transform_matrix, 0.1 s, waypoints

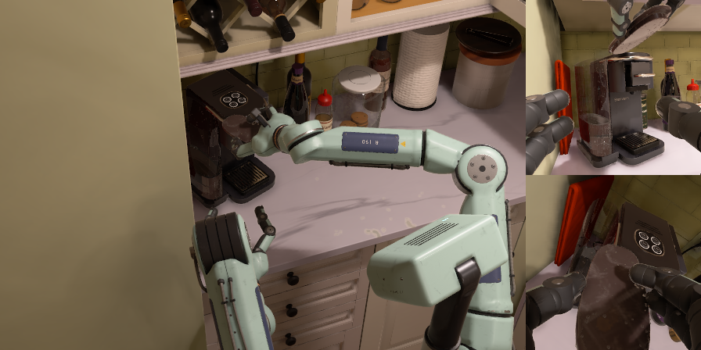R 786 -26 331, 85 13 -50, 34 -88 34, 52, tips 0 -39 176, 15 25 175, -15 45 179. L 657 61 191, 94 -25 24, -26 -97 0, 88, tips 0 56 176, 15 -54 178, -15 -54 178. Camera -493 481 1493, 67 -28 -69, -39 -92 0
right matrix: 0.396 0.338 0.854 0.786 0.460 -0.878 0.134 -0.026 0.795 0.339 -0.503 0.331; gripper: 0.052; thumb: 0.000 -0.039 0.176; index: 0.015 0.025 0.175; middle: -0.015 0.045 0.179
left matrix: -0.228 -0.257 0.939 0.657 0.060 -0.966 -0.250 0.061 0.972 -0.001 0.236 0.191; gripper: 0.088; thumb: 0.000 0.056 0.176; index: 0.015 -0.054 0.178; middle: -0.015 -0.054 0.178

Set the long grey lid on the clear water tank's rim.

right matrix: 0.382 0.342 0.858 0.804 0.472 -0.871 0.137 0.001 0.794 0.353 -0.495 0.334; gripper: 0.038; thumb: 0.000 -0.025 0.173; index: 0.015 0.026 0.175; middle: -0.015 0.023 0.175
left matrix: -0.225 -0.256 0.940 0.657 0.059 -0.967 -0.249 0.061 0.973 -0.001 0.233 0.191; thumb: 0.000 0.057 0.176; middle: -0.015 -0.055 0.178
